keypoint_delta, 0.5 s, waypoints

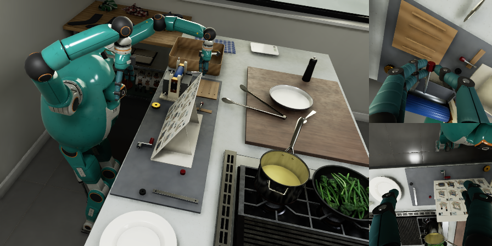R -164 673 1042, 0 100 0, 18 0 98, 126, tips 0 -75 146, 12 74 147, -12 74 147. L 207 922 1658, -1 100 0, 20 1 -98, 10, tips 0 15 145, 12 -13 146, -12 -12 146. Base. Camera 1078, 6 62 78, 99 -10 0

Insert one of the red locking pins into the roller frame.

R501500500499500499499501499 L490485526494500512507500493t500483493i500512495m500511496 B500500500
